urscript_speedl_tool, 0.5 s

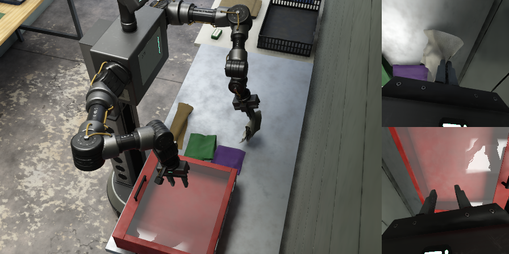R -77 1314 809, 20 98 -7, -95 21 24, 44. L 250 1391 1204, 37 91 -16, 87 -40 -28, 3. Base. Camera 1545, -2 77 64, 100 3 0

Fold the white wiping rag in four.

speedl(in_tool([0.000, 0.000, 0.000, 0.00, 0.00, 0.00]), a=5) # right
rq_move(153) # right
speedl(in_tool([0.010, -0.257, 0.113, -0.49, -0.01, 0.00]), a=5) # left
rq_move(251) # left
set_base([0.000, 0.000, 0.000])
